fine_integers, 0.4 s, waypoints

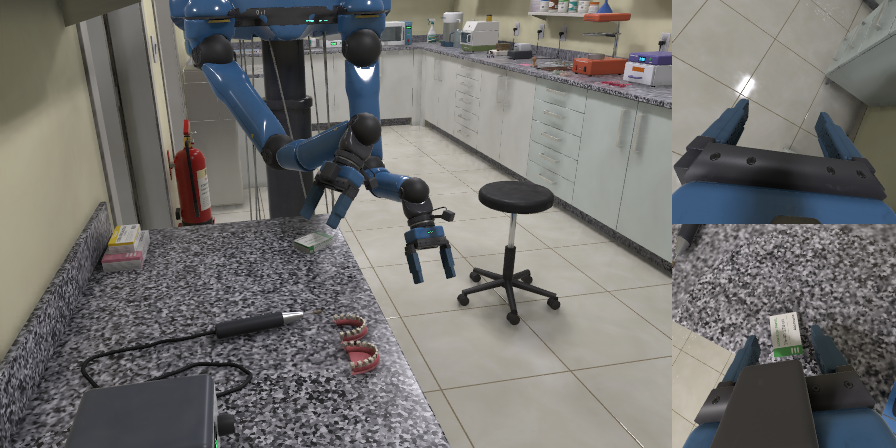R 634 -9 942, 36 -55 -76, -83 -56 1, 74. L 577 284 734, 57 8 -82, 33 -93 14, 94. Camera 1763 -172 1385, -91 16 -37, 18 98 -3
63392,-913,94247,23577,-12466,8760,7412,57664,28390,73427,29095,5708,9332,9400

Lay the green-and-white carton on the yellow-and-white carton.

64408,-2485,90254,23586,-12463,8767,7412,57697,28360,73416,29099,5707,9329,9400
